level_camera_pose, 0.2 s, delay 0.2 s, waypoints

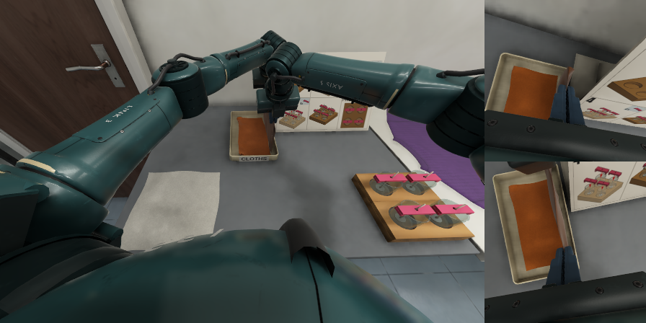R 103 311 462, 8 91 40, 99 -10 3, 2. L 99 309 631, 8 87 49, 99 -10 2, 2. Base. Head 17 49. Camera 454, 0 75 66, 100 0 0
R526578365508591540599490503002 L525577408508587549599490502002 B500500500 E500500

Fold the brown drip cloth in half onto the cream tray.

R524581365506591540600492503000 L523581408506587549600491502000 E499500
